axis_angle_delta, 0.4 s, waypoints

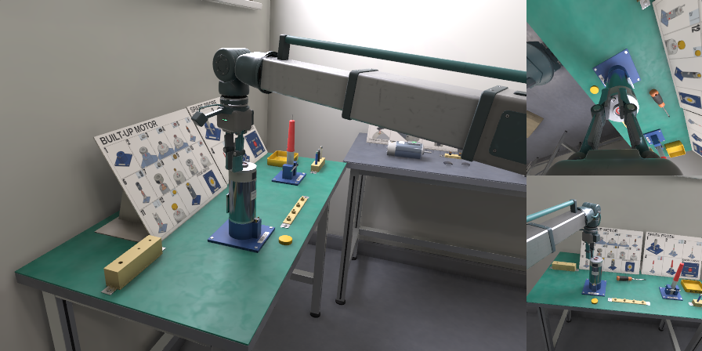R 811 -271 211, 0 0 -100, 90 -44 0, 13. Base. Camera 452 498 500, 33 -88 -35, -93 -35 2

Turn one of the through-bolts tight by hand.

position: -1.0 -0.1 0.0; rotation: -0.01 0.00 1.00 63.9
base: 0.0 0.0 0.0
